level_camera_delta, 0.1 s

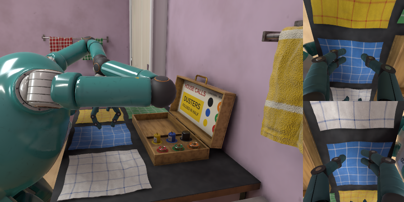R -183 315 815, 0 100 0, -97 0 -25, 36, tips 0 -27 145, 12 25 146, -12 25 146. L -244 311 1021, -1 100 0, 97 1 24, 36, tips 0 27 146, 12 -26 147, -12 -26 147. Base. Camera 413, 0 25 97, 100 -2 0

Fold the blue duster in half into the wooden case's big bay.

R489513506500500500501t500500500i500500500m500500499 L497518491500500500501t500501500i500499499m500499499 B500500500
